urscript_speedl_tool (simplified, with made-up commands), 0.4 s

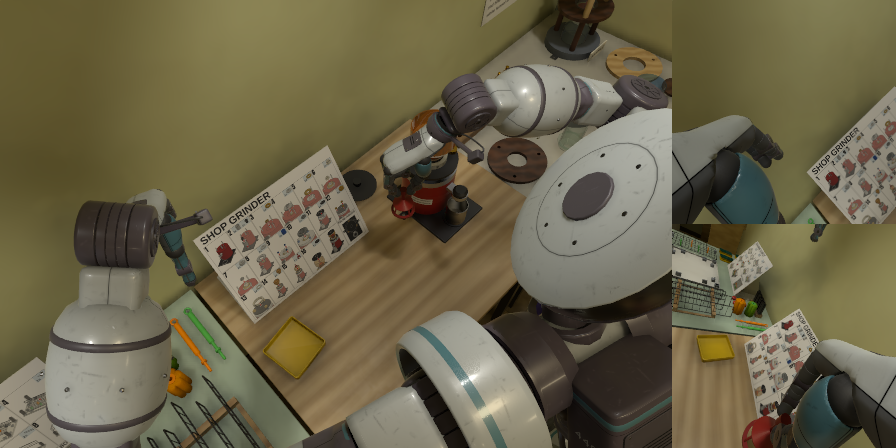R 78 872 630, 0 100 0, -100 0 -6, 1, tips 21 43 153, 24 74 154, 9 55 79. L -342 699 411, 0 100 0, 45 0 -89, 119, tips 21 14 152, 30 -130 154, 6 -130 154. Base. Camera 1208, -7 85 53, 100 9 0

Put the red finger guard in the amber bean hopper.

right: speedl(in_tool([-0.167, -0.081, -0.141, -0.01, 0.00, 0.65]), a=5)
right: rq_move(255)
right: set_thumb([0.000, 0.000, 0.000])
right: set_index([0.000, 0.000, 0.000])
right: set_middle([0.000, 0.000, 0.000])
left: speedl(in_tool([0.000, 0.000, 0.000, 0.00, 0.00, 0.00]), a=5)
left: rq_move(0)
left: set_thumb([0.000, 0.000, 0.000])
left: set_index([0.000, 0.000, 0.000])
left: set_middle([0.000, 0.000, 0.000])
set_base([0.000, 0.000, 0.000])
